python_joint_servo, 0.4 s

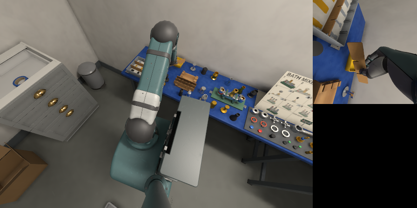R joints 88 53 96 -22 -55, 62 -673 129, -48 -44 -76, 68 -74 0, 0, tips 15 41 123, 21 55 125, 4 56 125. Torso joints 703. Base. Head -71 62. Camera -39 113 856, 15 -44 -88, -95 -33 0
arm.servo_j([1.540, 0.920, 1.684, -0.385, -0.960])
arm.gripper.move(0.000)
arm.move_thumb(0.015, 0.041, 0.123)
arm.move_index(0.021, 0.055, 0.125)
arm.move_middle(0.004, 0.056, 0.125)
torso.move(0.703)
base.move(0.000, 0.000, 0.000)
head.move(-1.239, 1.083)

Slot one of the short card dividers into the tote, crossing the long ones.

arm.servo_j([1.539, 0.922, 1.682, -0.383, -0.960])
arm.move_thumb(0.016, 0.049, 0.121)
arm.move_index(0.022, 0.051, 0.124)
arm.move_middle(0.004, 0.054, 0.124)
base.move(-0.119, -0.010, 0.181)
head.move(-1.237, 1.083)
